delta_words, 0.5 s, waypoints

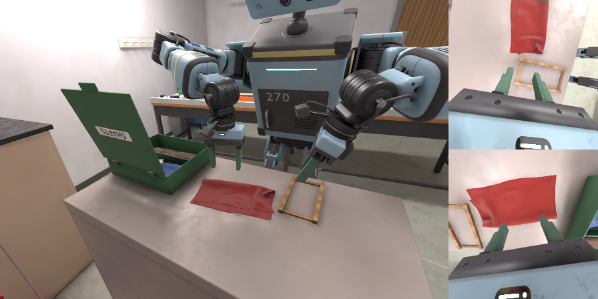R -11 310 534, 0 100 0, -97 0 26, 67. L 182 275 423, -36 91 20, 48 0 88, 41. Base. Camera 420, -2 44 90, 100 5 0

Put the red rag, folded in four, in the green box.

R right 0 L right 3 up 6 near 3 cw 1 tipleft 1 B500500500
